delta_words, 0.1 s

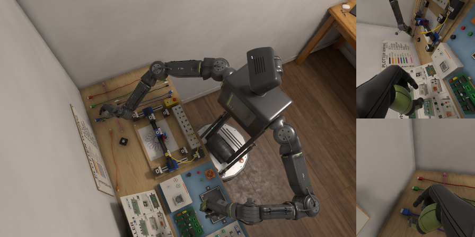R -416 1380 579, -58 77 -27, -42 0 91, 13, tips 15 27 124, 15 67 125, 6 44 75, -9 41 66, -22 39 60. L 157 1178 33, -52 74 -42, 63 0 -78, 12, tips 15 -28 124, 15 -66 126, 7 -43 74, -10 -40 66, -21 -39 60. Base. Camera 1424, 3 92 38, 100 -3 0

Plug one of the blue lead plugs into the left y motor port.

R left 3 down 2 open 1t500500500i500501500m500500500r500500499l500500500 L right 0 tipaway 0 close 1t500500500i500500500m500499499l500500499
